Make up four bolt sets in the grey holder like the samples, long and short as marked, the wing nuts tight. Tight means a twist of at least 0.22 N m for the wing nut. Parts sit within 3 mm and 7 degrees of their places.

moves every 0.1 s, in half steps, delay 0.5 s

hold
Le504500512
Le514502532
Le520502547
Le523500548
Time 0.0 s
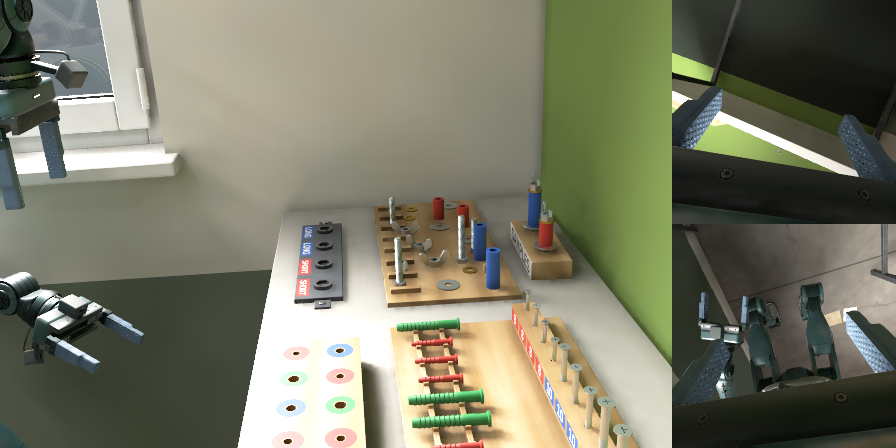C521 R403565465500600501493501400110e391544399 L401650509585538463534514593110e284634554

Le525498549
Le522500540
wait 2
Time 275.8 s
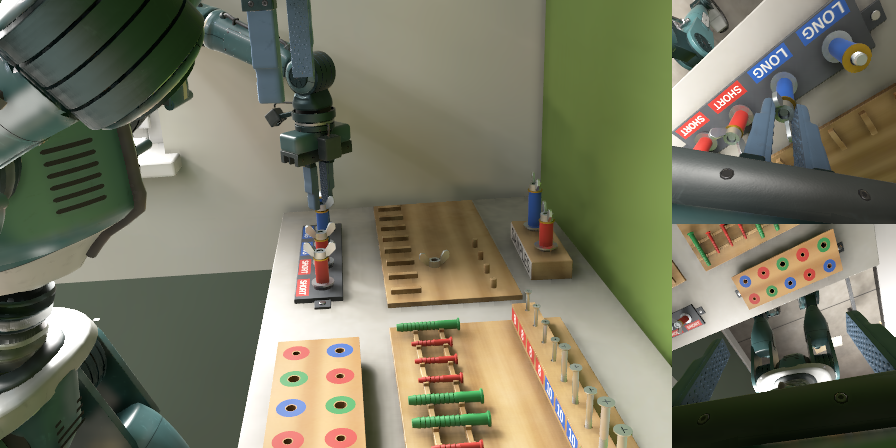C521 R488529412500600501482501402110e468508348 L487601534499600500590501544017e426521570

L500500500500622500500
L500500500500622500500
L500500500500622500500e498506502
L500500500500622500500
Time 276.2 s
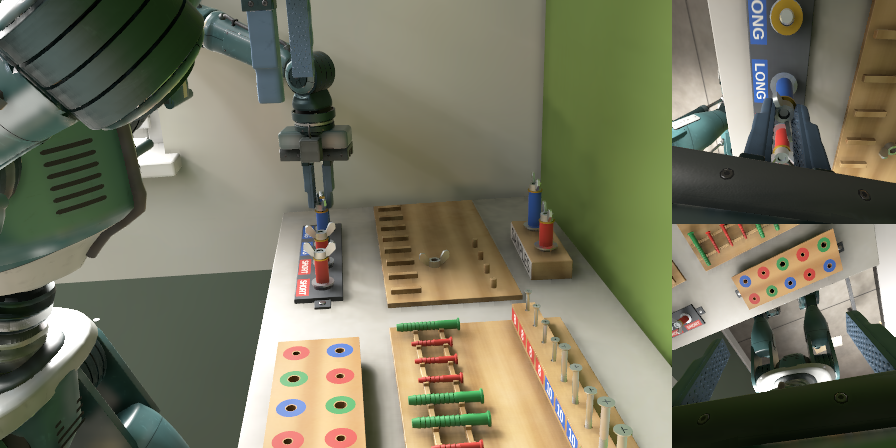C521 R488529412500600501482501402110e468508348 L487601534500600500591500458017e426522570

L500500500500614500500
L500500500500572500500
L500500500500528498500
hold
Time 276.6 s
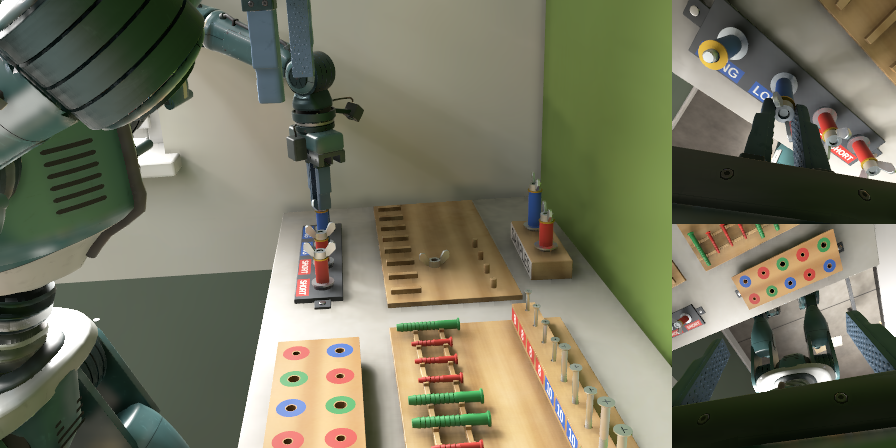C521 R488529412500600501482501402110e468508348 L487601534500600500524500403017e426522570

L500500502500500500500
hold
hold
L502500500500500500540
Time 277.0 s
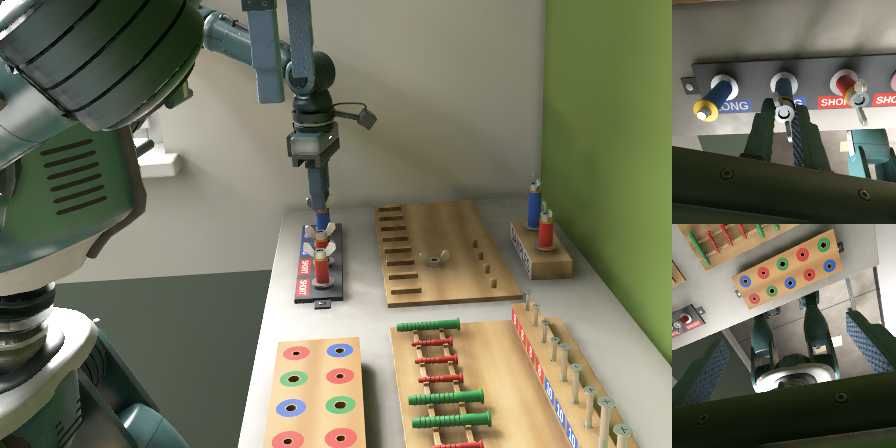C521 R488529412500600501482501402110e468508348 L487601534500600500470500405017e426522570

L502500500500500500540
L500500500500500500540
L498500500500500500533
hold
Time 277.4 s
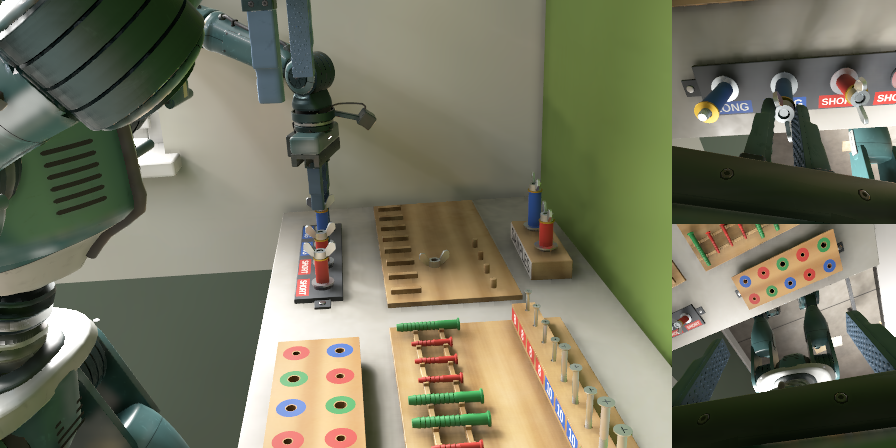C521 R488529412500600501482501402110e468508348 L487601534500600500470500405017e425522570

hold
hold
hold
L500500500500494500500
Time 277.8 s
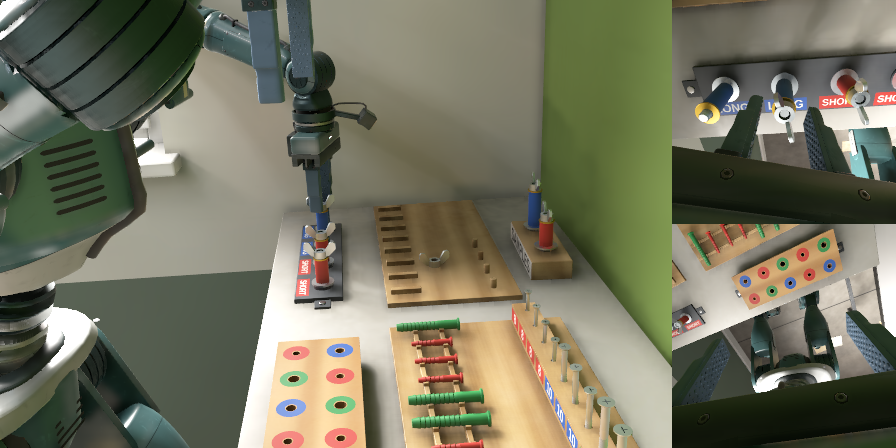C521 R488529412500600501482501402110e468508348 L487601535500600500470500405049e425522570

L500500500500456500500
L500500500500414500500
L500500500500392500500
L500500500500388500500
